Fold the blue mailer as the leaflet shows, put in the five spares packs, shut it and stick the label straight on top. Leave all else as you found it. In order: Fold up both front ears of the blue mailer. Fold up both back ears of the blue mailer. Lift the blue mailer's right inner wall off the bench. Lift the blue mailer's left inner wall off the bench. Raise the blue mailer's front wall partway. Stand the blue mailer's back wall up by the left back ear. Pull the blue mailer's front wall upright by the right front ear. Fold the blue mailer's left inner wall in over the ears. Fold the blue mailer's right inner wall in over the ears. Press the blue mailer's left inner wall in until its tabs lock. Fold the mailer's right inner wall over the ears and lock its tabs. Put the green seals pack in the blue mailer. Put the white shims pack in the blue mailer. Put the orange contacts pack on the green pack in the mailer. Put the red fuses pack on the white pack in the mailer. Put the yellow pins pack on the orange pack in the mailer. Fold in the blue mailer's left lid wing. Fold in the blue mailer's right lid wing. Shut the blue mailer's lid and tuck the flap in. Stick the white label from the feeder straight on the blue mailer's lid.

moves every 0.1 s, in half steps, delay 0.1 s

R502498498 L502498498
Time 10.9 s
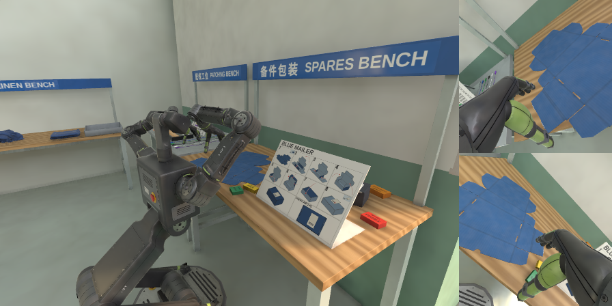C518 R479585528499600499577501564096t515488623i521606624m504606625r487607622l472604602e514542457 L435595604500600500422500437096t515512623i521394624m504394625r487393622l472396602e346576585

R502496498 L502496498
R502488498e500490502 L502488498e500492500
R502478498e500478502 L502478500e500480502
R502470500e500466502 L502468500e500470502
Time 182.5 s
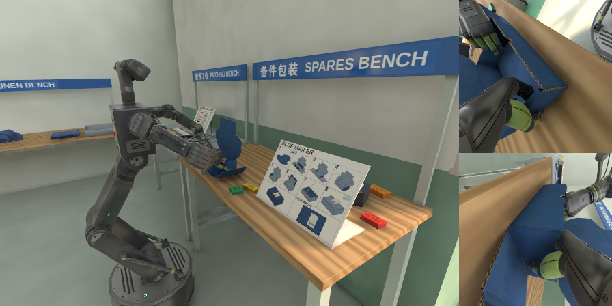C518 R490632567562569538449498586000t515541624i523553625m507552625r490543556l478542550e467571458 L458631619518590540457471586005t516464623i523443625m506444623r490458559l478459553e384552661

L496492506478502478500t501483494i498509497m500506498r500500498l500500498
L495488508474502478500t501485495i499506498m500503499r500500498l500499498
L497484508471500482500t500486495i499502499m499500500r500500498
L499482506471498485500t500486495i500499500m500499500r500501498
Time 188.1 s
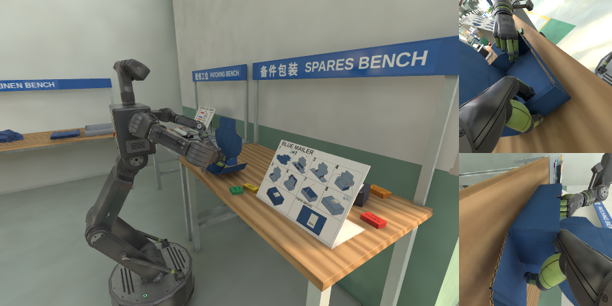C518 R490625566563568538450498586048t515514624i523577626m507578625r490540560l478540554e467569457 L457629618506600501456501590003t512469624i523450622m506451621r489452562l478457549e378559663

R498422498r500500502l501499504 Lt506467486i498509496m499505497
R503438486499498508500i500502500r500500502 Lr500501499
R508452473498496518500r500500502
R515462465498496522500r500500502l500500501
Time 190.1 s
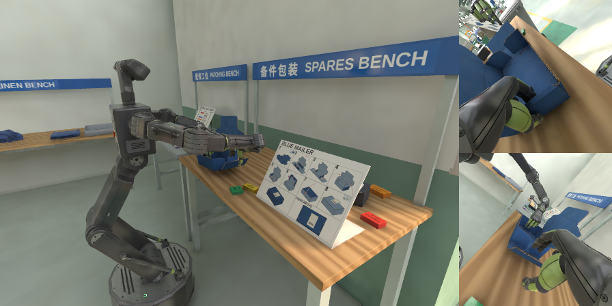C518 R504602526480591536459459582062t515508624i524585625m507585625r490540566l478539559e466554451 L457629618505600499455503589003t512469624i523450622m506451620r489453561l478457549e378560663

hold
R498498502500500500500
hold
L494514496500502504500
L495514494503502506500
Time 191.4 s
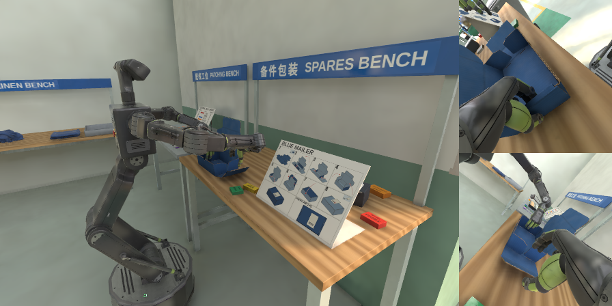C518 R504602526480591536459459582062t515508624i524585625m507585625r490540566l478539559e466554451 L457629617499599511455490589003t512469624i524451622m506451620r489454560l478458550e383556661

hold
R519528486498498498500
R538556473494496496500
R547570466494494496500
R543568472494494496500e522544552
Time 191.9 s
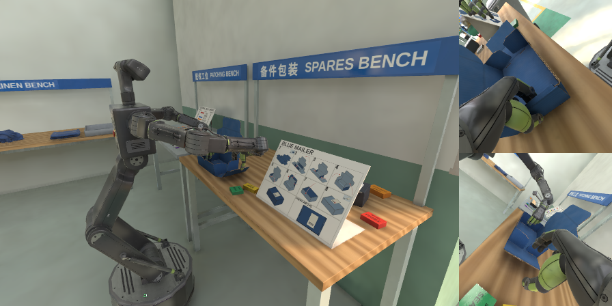C518 R510610522481592533457462582062t515508624i524585625m507585625r490540566l478539559e470558457 L457629617499599511455490589003t512470624i524451622m506451620r489454560l478458550e383556661

R516566501491496493500e511536535
R485558533487498493500 Le502504498
R470522550494500496500
R468486551506500503500
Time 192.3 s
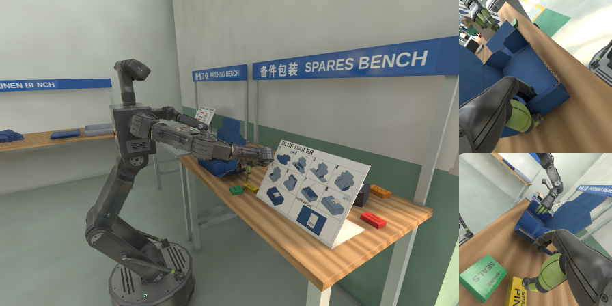C518 R512623524484595527453469583062t515508624i524585625m507585625r490540566l478539559e471563461 L457629617499599511455490589003t512470624i524451622m506451620r489454560l478458550e383555661

R470466548515500507500
R470462550521500512500m500502501 Lt505467487i496511494
R470464550519500512500e496524504
R468468551515500509500m500502501e494528503
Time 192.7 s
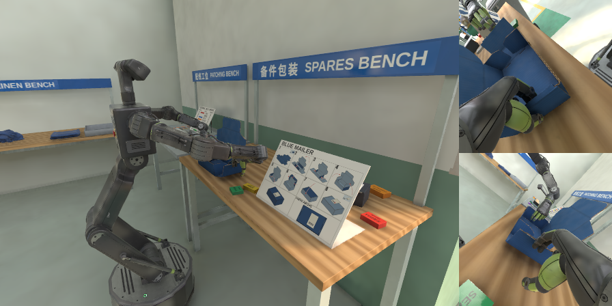C518 R506617535478590538456456578062t515508624i524585625m507585625r490540566l478539559e470565461 L457629617498599511455490589003t511470624i521451622m506451620r489454560l478458550e383555661

R467470553510500505500 Li500510495
R467470555
R465474557502500500500m499501500
R465480559m499501499
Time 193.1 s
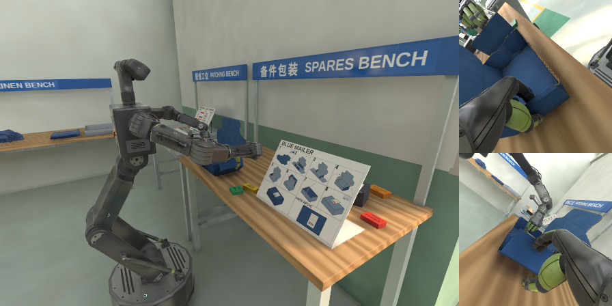C518 R499610547476587543457451576062t515508624i524585625m507586626r490540566l478539559e470567462 L457629617498599511455490589003t511469624i520451622m506451620r489454560l478458550e384555661

R465488559
R465494561
R465506559m501499500e508508523
R467520555i500502500e510508527
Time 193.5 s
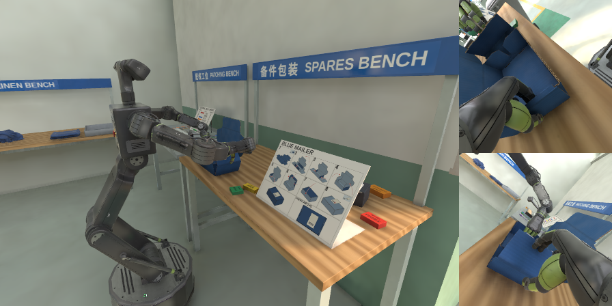C518 R492609559475587544457450575062t515508624i523584625m506587625r490540566l478539559e471569466 L457629617498599511455490589003t511469624i520451622m506451620r489454560l478458550e384555661

R472536546496500498500 Lt504467487r500501499
R477546538490500495500
R486544523487500493500
R493534511483502491500i500499500
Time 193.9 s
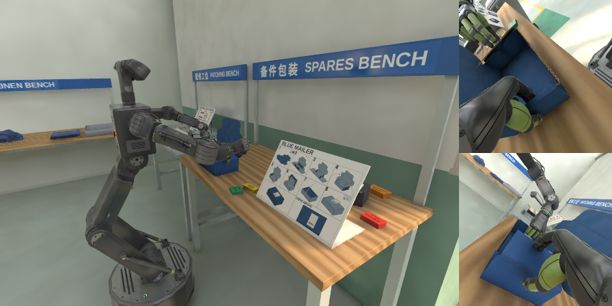C518 R487615568477588541456453577063t515508624i524586625m507587625r490540566l478539559e472571470 L457629617498599511455490589003t511470624i520451622m506451620r489454560l478458550e384555661

R496522506481502488500
R496512504483500491500m499499501
R498506502
hold
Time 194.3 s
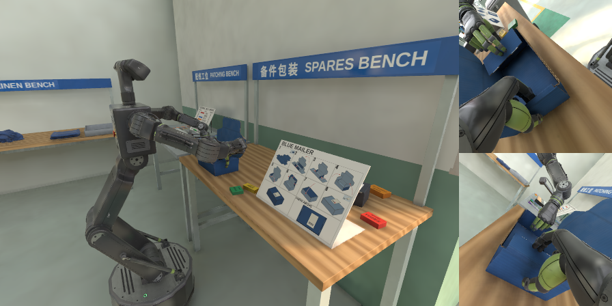C518 R486621569483594529453467582062t515508624i523585625m506586625r490540566l478539559e474569473 L457629617498599511455489589003t511470624i520451622m506451620r489454560l478458550e384555661

hold
R498498500500500498500m500499500
hold
hold
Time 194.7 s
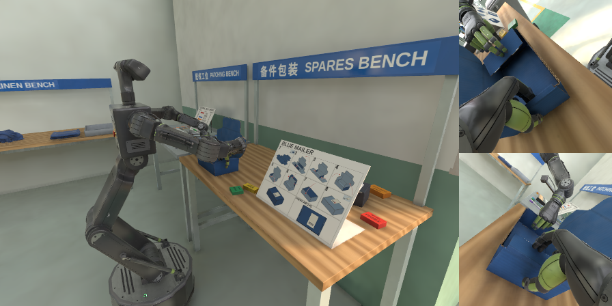C518 R486621569484594529453467582062t515508624i523585625m506586626r490540566l478539559e474569473 L457629617498599511455489589003t511470624i520451622m506451620r489454560l478458550e384555661

R498502500493502491500t500505500i500495500
R498506498489502485500
R498508498488502481500i501500500
R498510498486504481500t500504500i500502500
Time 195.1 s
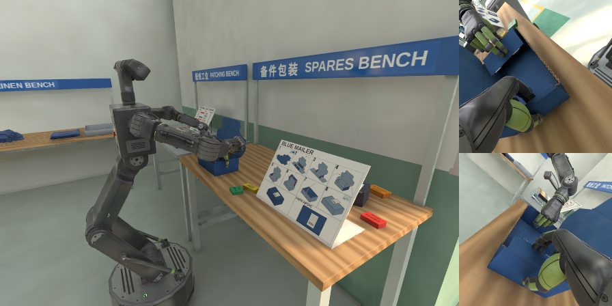C518 R486622569491597524452475584057t515512624i524583625m506585626r490540566l478539559e474567472 L457629617498599511455489589003t511470624i520451622m506451620r489454560l478458550e384555661

R498510500486504479500t500504500i500502500
R498514502488502477500t500504500m500501500e507478507
R500516502488502475500t500504500e507476507 Lt503468487
R500514500486500475500t500503500
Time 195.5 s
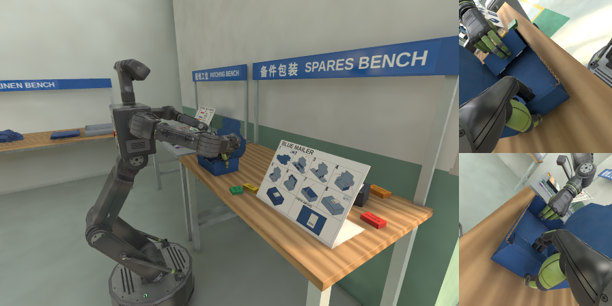C518 R487625568507599515451491587054t515516624i524585625m506585626r490540566l478539559e476562473 L457629617498599511455489589003t511470624i520451622m506451620r489454560l478458550e384555661

R500514500486500475500t500503500
R502514500486500475500t500503500
R502514500486500475500t500503500
R502514498488500477500t500503500
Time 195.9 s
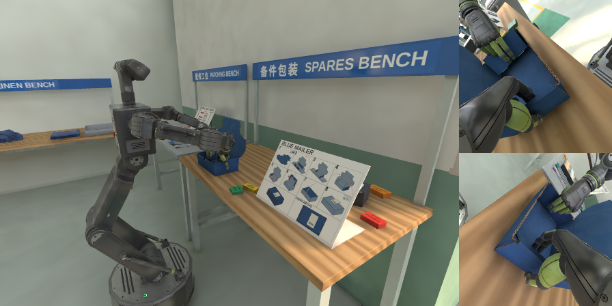C518 R488628568525597505451509587051t515520625i524586625m506586626r490541565l478539559e477559476 L457629617498599511455489589003t511470624i520451622m506451620r489454560l478458550e384555661

R502514496490498481500t500503500
R503514494489498483500t500503500
R505514492491500487500t500503500
R505512490491500491500t500503500i500499500
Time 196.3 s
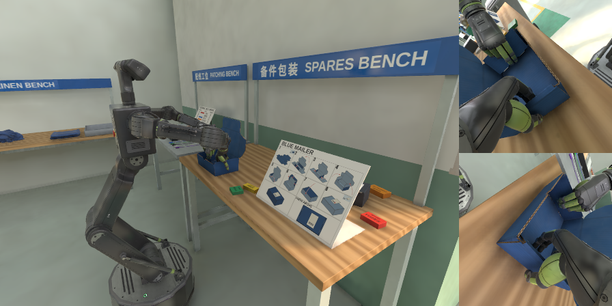C518 R489630568539592498452522585048t515523625i524586625m506586626r490541565l478539559e478557478 L457629617498599511456489589003t511469624i520451622m506451620r489454560l478458550e384555661

R505512488493500493500t500503500
R505514488492500495500t500503500
R505514486494502499500t500503500m500499500
R505514486496502502500t499503500m500499500
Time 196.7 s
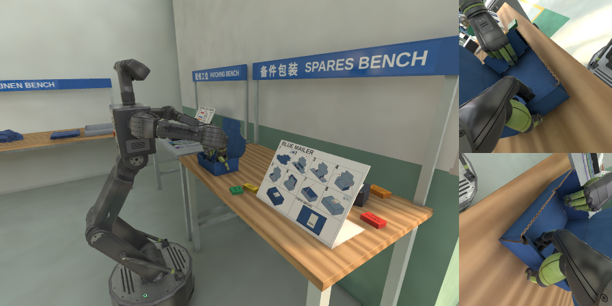C518 R489631568544590495452528583045t516527625i524586625m506588626r490541563l478539559e479557480 L457629617498599511456489589003t511469624i520451622m506451620r489454560l478458550e384555661

R505514484t499498500
R506514482498502502500t501510497i499492500m500493499r500499502l501500499
Rt503522492i499486499m500486497r500500499l501500497
Rt503530487i499482498m500482496r500501498
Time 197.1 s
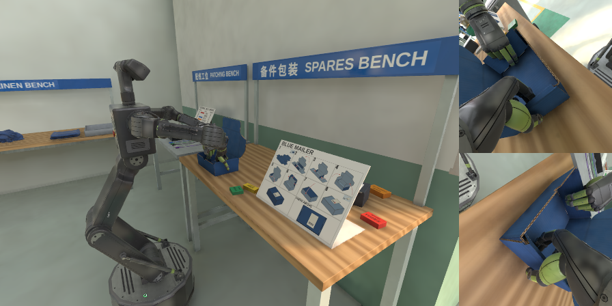C518 R490631568544589494452529583038t516532623i524584625m506586625r490541563l479539559e479557480 L457629617498599511456490589003t511469624i520451622m506451620r489454560l478458550e384555661

Rt502524490m500483497r500501498
R505510486t502525490i499483498m499483497r500501498l501501497
Rt502524490r500501498 Lt502468487m499504498
hold
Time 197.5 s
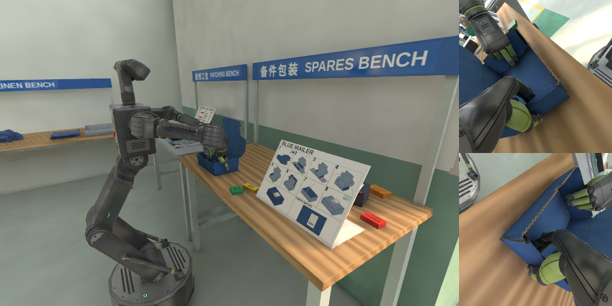C518 R490631567544590493452529583032t515535622i523581625m506583625r490544561l479539555e479557480 L457629617498599511456489589003t511469624i520451622m506451620r489454560l478458550e384555661

Ri499484498m500483496r500500498l500500498
hold
hold
R503504490r500499499l500501498
R503500492
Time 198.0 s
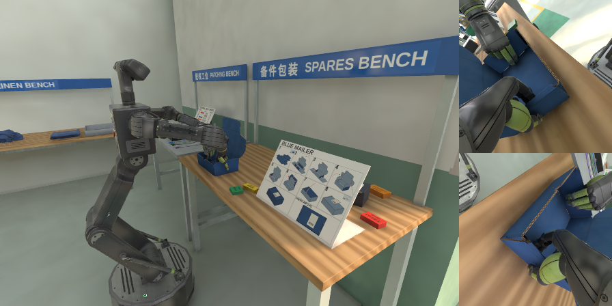C518 R490631567543590494452529583031t515536622i523581625m506583625r490546559l479540553e479557480 L457629617498599511456489589003t510469624i520451622m505451620r489454560l478458550e384555661

R503498494
hold
R500498496
Rt503522491r500499499l500501500
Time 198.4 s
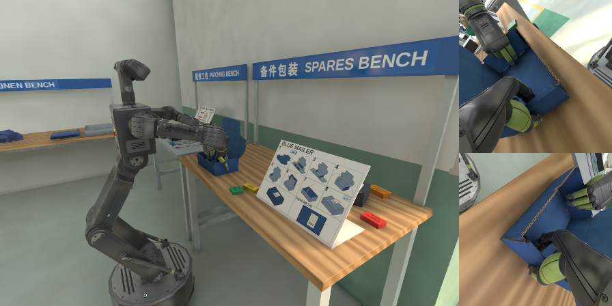C518 R490631567544590493453530583031t515536622i523581625m507583625r489545559l479541551e479557480 L457629617498599511456489589003t510469624i520451622m505451620r489454560l478457550e384555661

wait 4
Lt501469487i500511494
hold
hold
R501490494507502515500t502517494i500488499m499488497r500499499 Li497508496
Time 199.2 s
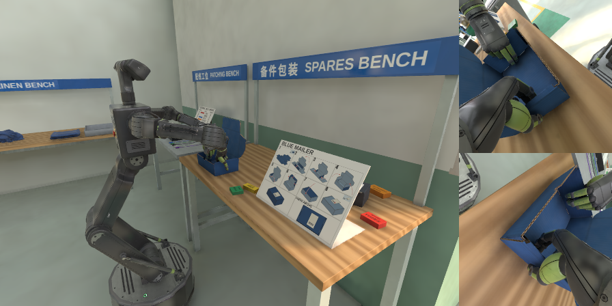C518 R490631567544590493453530583031t515536622i523581625m507582625r489545558l478541551e479557480 L457629617498599511455490589003t510469624i524451622m505451620r489454560l478457550e384555661

R501480494514504529500t501512496i500490499m499491498 Lt501468487i497507497
R503474494517504536500t501511496i500492499m500496499
R503476490517504538500t501511497i500495500m500502501 Li498509495
R503476488517504540500t502512496i500499500m500502500e492510477
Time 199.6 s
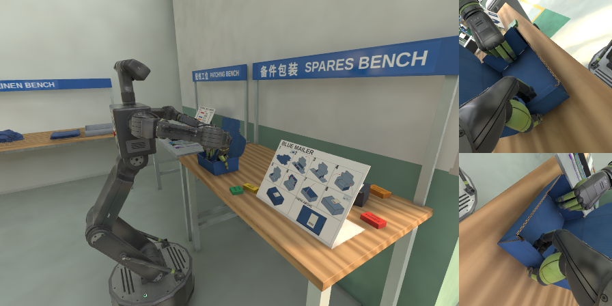C518 R489629567529596498450517585030t514530624i524577625m506575624r489545558l478541551e478558477 L457629617498599511455490589003t510469624i523450622m505450620r489454560l478458550e384555661

R503478488515504537500t502512496i500501500m500502500r500499499
R503484490512504525500m500501500
Rt501511497i500495499m500498500r500499499
Rt501508499
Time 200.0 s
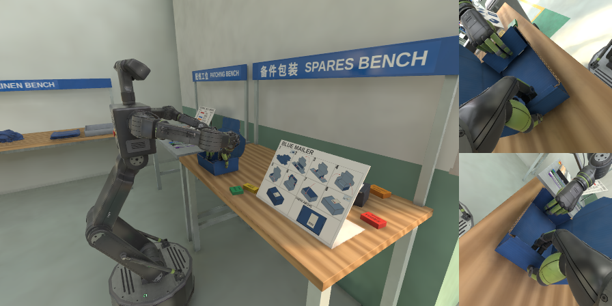C518 R488625565507600507451498587030t515534623i524579625m506578624r489545558l478542551e477560474 L457629616498599511456489589003t510469624i524450622m505450620r489454560l478458550e384555661

Rt501507499
Ri500497500r500499499
Rt501506499
Rr500499499
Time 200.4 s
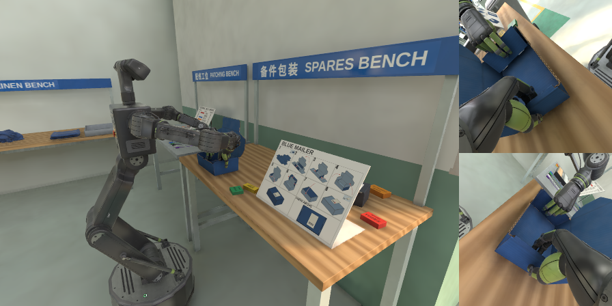C518 R488625565506600507451497587027t515534624i524577625m506576624r490544557l478542551e476560474 L457629616498599511456489589003t510469624i524450622m505450620r489454560l478458550e384555661

R496506504500500504500t501510497i499496500m500497500
R496514502497500506500t502513496i499494500m500496500
R496518502497498506500t502515495i499493499m500495499
R496520502496500506500t503517494i500493499m500495499
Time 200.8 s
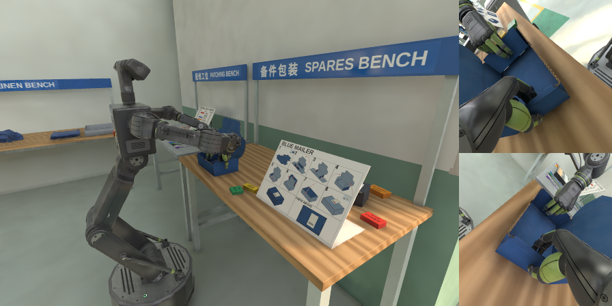C518 R488626565504600506451496587025t514535624i524575625m506574624r490544556l478542551e476561474 L457629616498599511456489589003t510469624i524450622m505451620r489454560l478457550e384555661

R498526502496500506500i500495499 Lt502469487i497510495
R498532500495500508500t503518493i499494499
R498534500495500508500i499495499m500498499
R498534498
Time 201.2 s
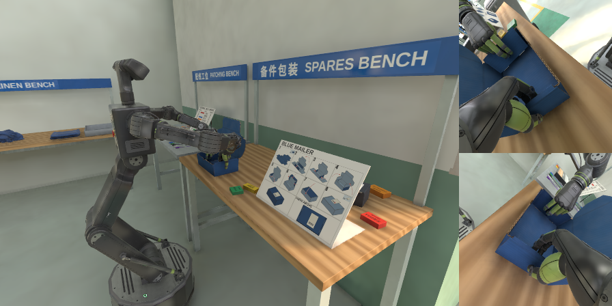C518 R488627565503600506451496587023t514534624i523572625m506572624r490544555l478542551e477561476 L457629616498599512456489589003t510469624i524450622m505451620r489454560l478457550e385555661

hold
hold
R498526496499502510500t501510497i500498500m500499500r500500501
R501518494503500512500t499500500i500501500m500500501r500500501
R501510494505500512500t500498500i500502500m500502500r500499500
